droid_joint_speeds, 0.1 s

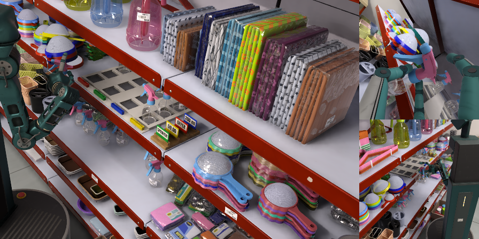R joints -30 0 143 104 -113 36, 140 311 453, -29 95 6, 90 25 36, 67, tips 0 -25 152, 63 37 152, -24 14 154. Torso joints 529. Base. Camera 940 -1126 1315, -14 82 -56, 96 25 12

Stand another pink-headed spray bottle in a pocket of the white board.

[0.14, 0.82, -0.04, -0.03, 0.11, 0.72, 0.65, 0.000, 0.000, 0.000, 0.000, 0.000, 0.000, 0.000, 0.000, 0.000, 0.000, 0.000, 0.000, 0.00]
